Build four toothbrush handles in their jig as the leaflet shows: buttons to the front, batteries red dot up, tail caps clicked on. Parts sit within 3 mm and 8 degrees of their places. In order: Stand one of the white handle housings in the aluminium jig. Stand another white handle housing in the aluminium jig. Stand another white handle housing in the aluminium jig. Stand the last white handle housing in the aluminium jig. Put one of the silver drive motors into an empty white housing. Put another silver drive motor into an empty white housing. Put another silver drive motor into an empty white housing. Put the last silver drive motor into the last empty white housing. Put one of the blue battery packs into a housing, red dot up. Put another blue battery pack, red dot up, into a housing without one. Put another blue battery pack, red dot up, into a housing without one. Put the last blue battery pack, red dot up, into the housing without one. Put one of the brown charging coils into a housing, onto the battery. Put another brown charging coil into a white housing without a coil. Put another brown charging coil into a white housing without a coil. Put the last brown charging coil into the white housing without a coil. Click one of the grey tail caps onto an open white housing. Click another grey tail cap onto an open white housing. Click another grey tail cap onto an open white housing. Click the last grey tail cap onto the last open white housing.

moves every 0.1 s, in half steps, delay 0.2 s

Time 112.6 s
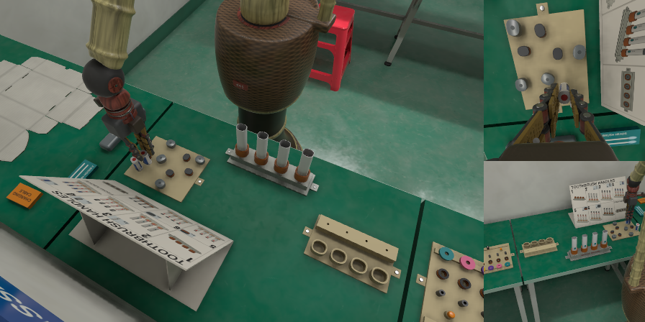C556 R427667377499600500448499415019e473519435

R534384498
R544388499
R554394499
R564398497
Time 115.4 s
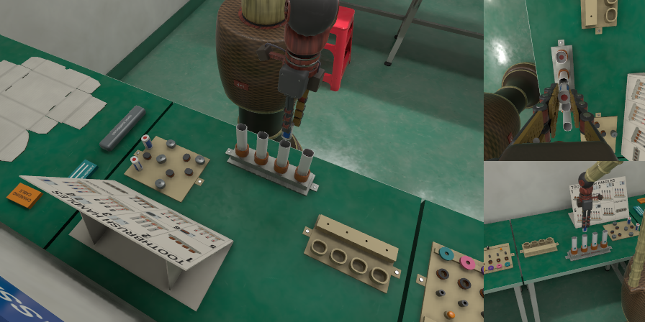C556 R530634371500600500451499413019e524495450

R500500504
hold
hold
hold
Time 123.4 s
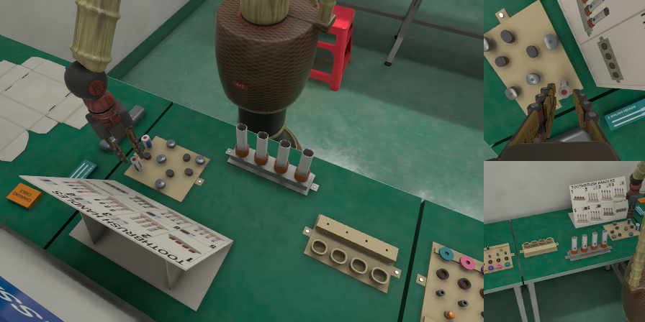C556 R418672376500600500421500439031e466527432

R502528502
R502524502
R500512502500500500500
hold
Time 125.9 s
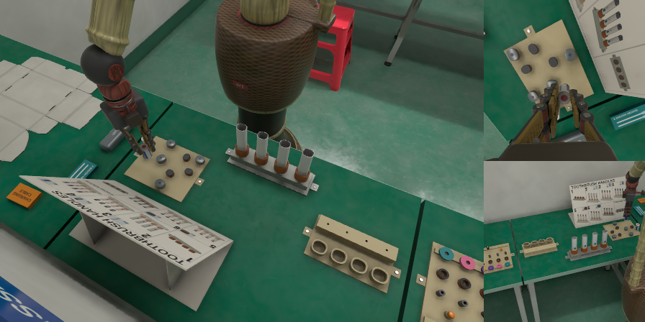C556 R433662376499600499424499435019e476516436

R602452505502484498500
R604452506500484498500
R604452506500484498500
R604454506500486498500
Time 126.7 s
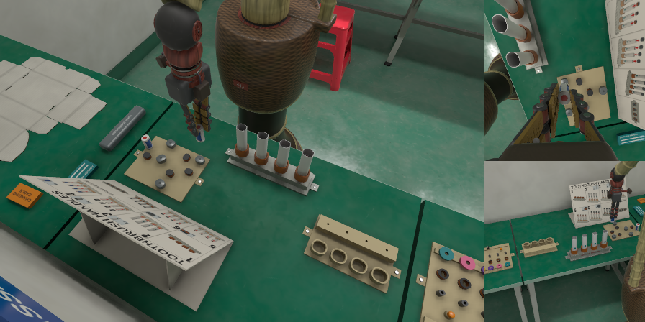C556 R475643378499600499439499421019e502499448

R606462506502486498500
R604468506500486498500
R596480505500488498500
R582494505500492498500
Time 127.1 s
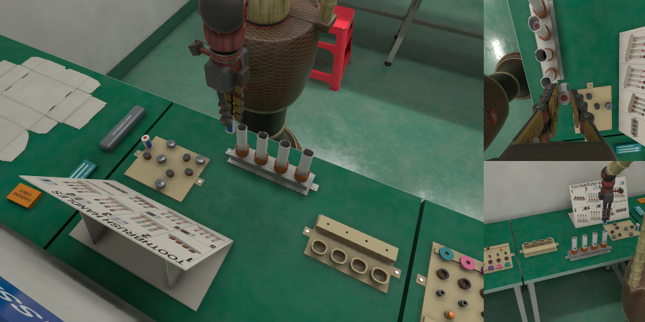C556 R496634378499600500447499415019e512494454

R558514505
R536528503500498496500
R516530502
R504520502
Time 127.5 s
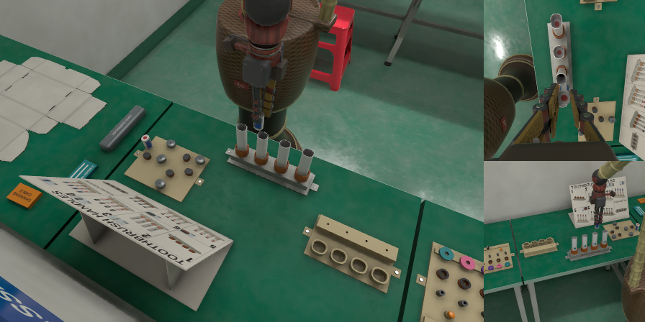C556 R513633379499600500453499412019e518493456

R500508504
hold
hold
hold
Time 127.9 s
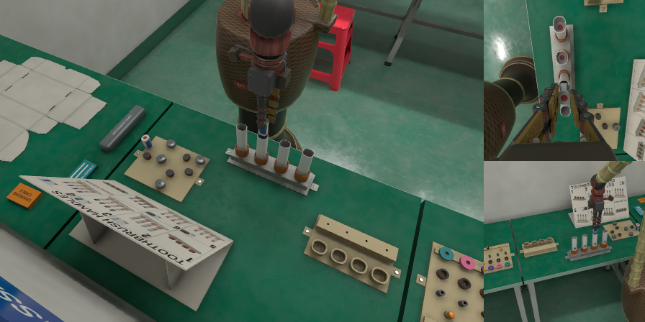C556 R515639379500600500453500412019e518495453

hold
hold
R498496502
R496496504
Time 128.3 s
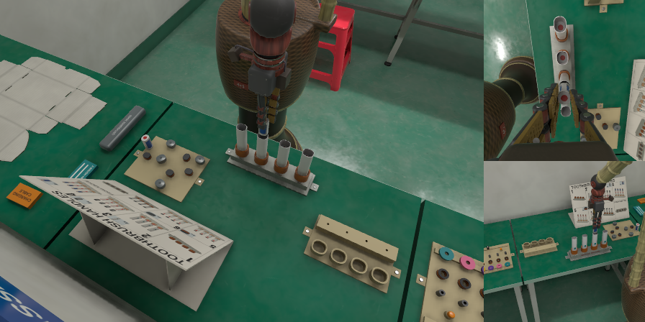C556 R515639379500600500453500412019e518495453

hold
hold
hold
hold
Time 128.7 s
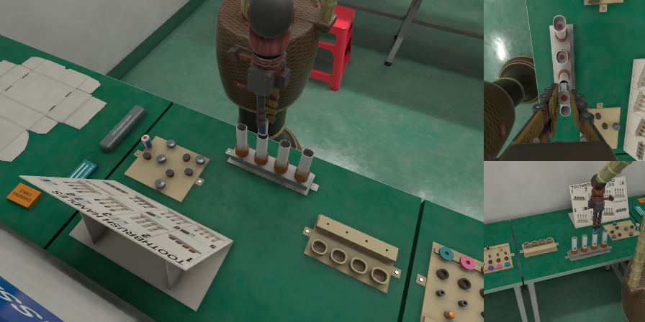C556 R515638379500600500453500412019e518495453

R500500502
R500504504
R500506504
R500504504
R500504504
R500506504
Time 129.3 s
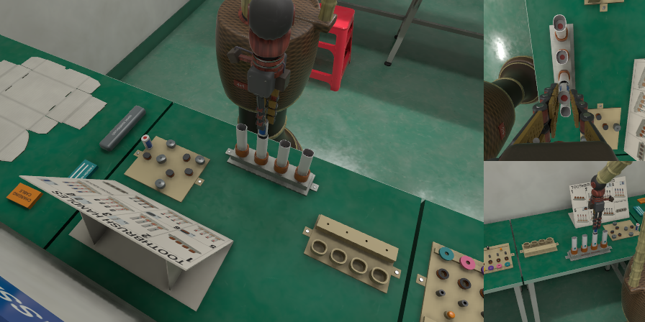C556 R515640379500600500453500412019e518495452

R500508504
R500508502
R498508502
R498508502
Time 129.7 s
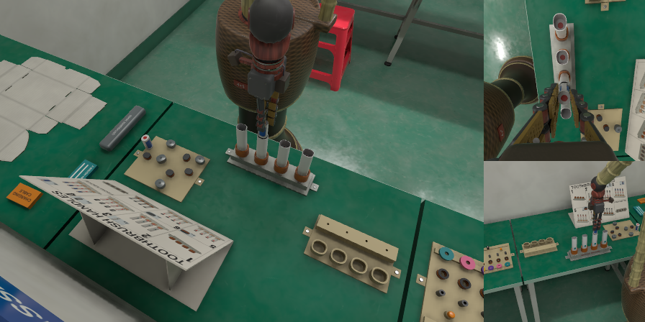C556 R515642379500600500453500412019e518496451

R498508504
R500506504
R500508504
R500508502
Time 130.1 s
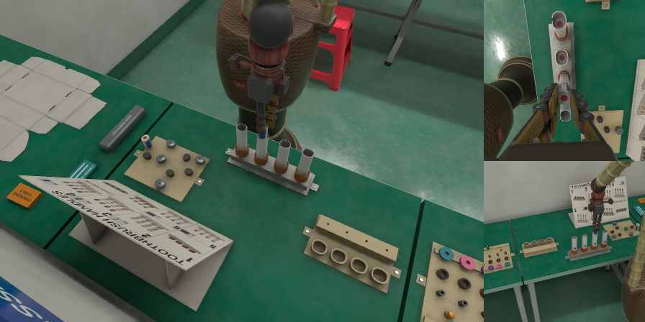C556 R515644379500600500453500412019e518497449

R500508502
R500508502
R500508504
R498508504
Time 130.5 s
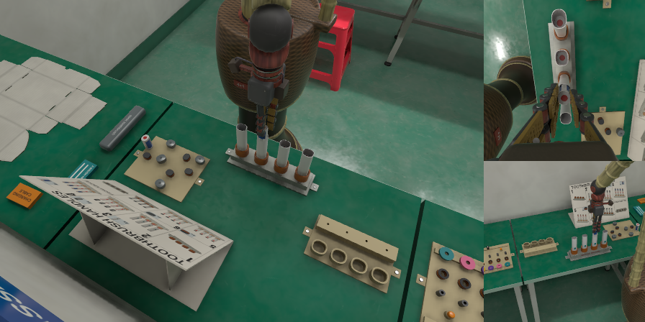C556 R515646379500600500453500412019e518498448

R498508504
R498508504
R500508502
R500508502500500502511
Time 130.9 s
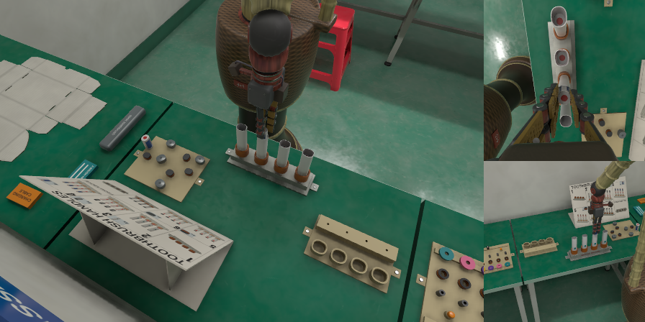C556 R515649379500600500453500412019e518499446

hold
R500500504500500500500
hold
hold
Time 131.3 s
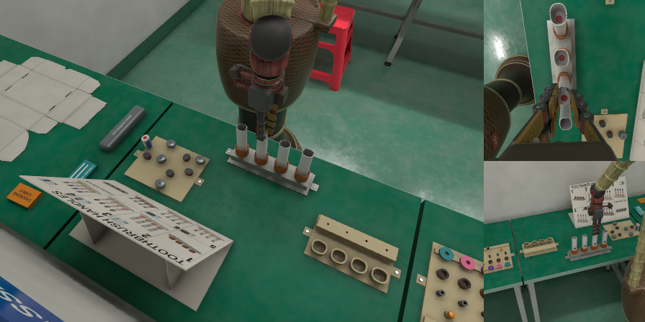C556 R515651379499600500453500412019e518500445

hold
hold
hold
R498486502
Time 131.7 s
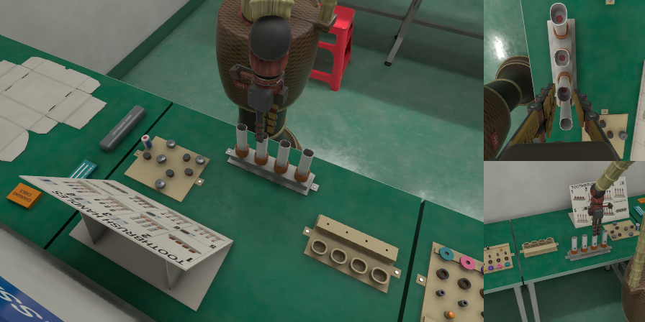C556 R515651379500600500453500412031e518500445

R494476504
R480466506500502500500
R460464511500508500500
R430470515500522500500
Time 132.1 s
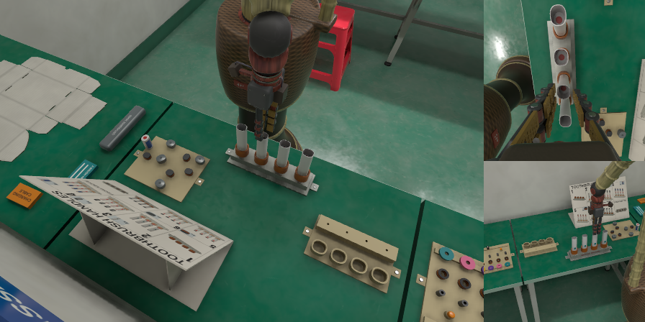C556 R514648379500600500453500412031e518499446

R406482521500536500500
R394496522500548500500
R392506522500556502500
R390514524500558502500
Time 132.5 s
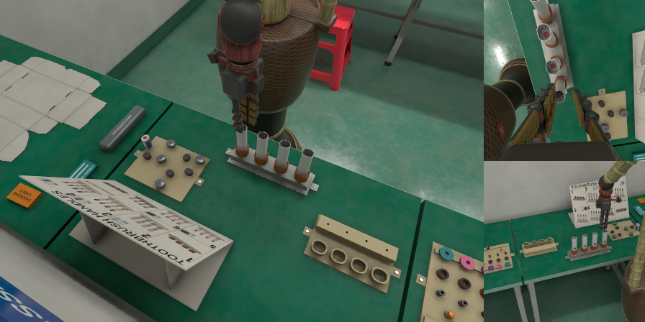C556 R499644382501600500438500422031e513497451

R390518524500558502500
R390520524500560502500
R392522524502560502500
R392522522502558502500
